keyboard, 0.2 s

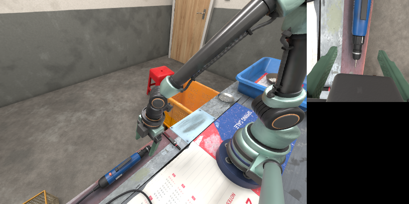R -33 425 253, -20 98 2, -65 -14 75, 71. Camera 1256, 0 65 76, 100 0 0

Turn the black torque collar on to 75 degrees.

> d18 r28 s2 i1 q1 j8 z4
